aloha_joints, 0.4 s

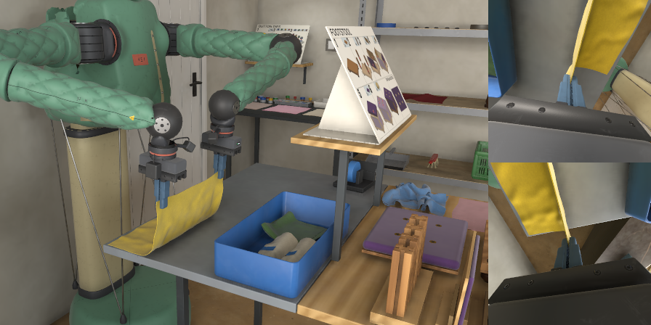R joints 92 80 -108 111 86 -78 -58, 624 -549 952, -7 0 -100, 100 0 -7, 2. L joints 90 1 -105 92 -87 74 0, 627 -277 952, -8 0 -100, -100 0 8, 2. Torso joints 762. Base. Camera 1310 -1423 1385, -44 85 -28, 88 47 2
[1.563, 0.011, -1.835, 1.609, -1.519, 1.300, 0.008, 0.02, 1.601, 1.389, -1.887, 1.941, 1.496, -1.357, -1.009, 0.02, 0.762, 0.000, 0.000, 0.000]

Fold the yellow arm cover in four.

[1.603, -0.008, -1.893, 1.735, -1.689, 1.256, 0.197, 0.00, 1.570, 1.498, -1.885, 2.067, 1.357, -1.218, -0.958, 0.01, 0.762, 0.000, 0.000, 0.000]
